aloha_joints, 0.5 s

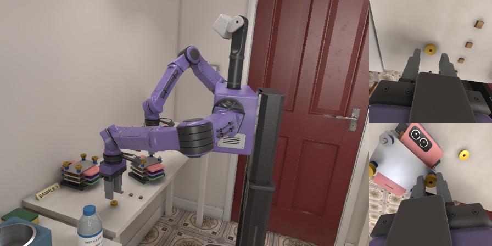R joints 138 -12 45 100 -17 -53 60, 396 62 103, 0 0 -100, 33 -94 0, 23. L joints 104 76 63 109 -65 -90 46, 455 369 53, 0 0 -100, -24 -97 0, 40. Torso joints 738. Base. Camera 123 1192 566, 11 -96 -27, -99 -13 6
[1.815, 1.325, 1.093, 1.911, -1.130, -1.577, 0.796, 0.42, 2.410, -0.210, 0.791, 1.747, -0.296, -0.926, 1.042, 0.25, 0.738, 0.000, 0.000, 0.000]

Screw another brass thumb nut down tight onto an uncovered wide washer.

[1.813, 1.325, 1.093, 1.911, -1.132, -1.574, 0.795, 0.42, 2.186, -0.026, 0.973, 1.744, -0.634, -1.134, 0.168, 0.37, 0.739, 0.000, 0.000, 0.000]
